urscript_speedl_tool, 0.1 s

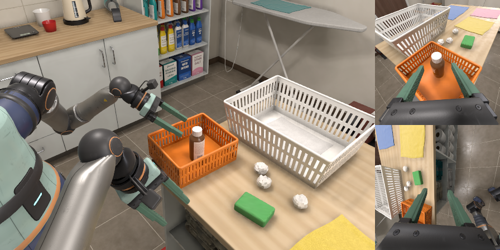R -32 510 405, 46 87 19, -73 49 -48, 53. L -22 591 806, 83 54 -14, -17 0 -98, 72. Camera 731, 0 59 81, 100 0 0

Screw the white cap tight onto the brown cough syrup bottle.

speedl(in_tool([0.000, 0.000, 0.000, 0.00, 0.00, 0.00]), a=5) # right
rq_move(86) # right
speedl(in_tool([0.060, -0.001, -0.108, 0.00, 0.00, 0.00]), a=5) # left
rq_move(26) # left
